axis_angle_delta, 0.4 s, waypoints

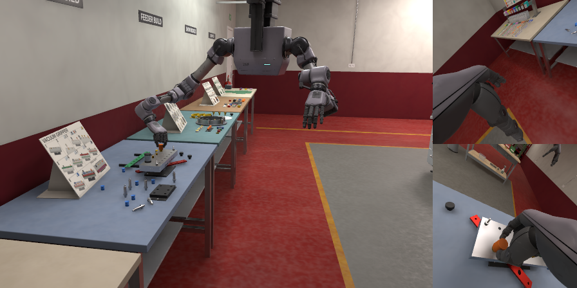R 369 -455 117, 1 0 -100, 9 100 0, 11, tips 14 28 124, 22 63 125, 5 44 74, -11 40 66, -27 37 59. L 498 375 336, 0 0 -100, -100 0 0, 96, tips 15 12 123, 26 -105 124, 5 -106 125, -16 -106 122, -40 -102 103. Base. Camera 2029 629 615, -89 -40 -24, -41 91 1

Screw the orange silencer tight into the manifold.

right position: -0.1 -0.3 -0.1; rotation: 0.00 0.00 -1.00 50.1; gripper: 0.0; thumb: 0.3 2.0 -0.7; index: -0.2 -2.1 -0.8; middle: 0.0 0.0 -0.5; ring: 0.0 0.0 -0.5; little: 0.0 0.0 -0.4
left position: 0.0 0.0 0.0; index: 0.0 0.0 0.0; middle: 0.0 0.0 0.0
base: 0.0 0.0 0.0
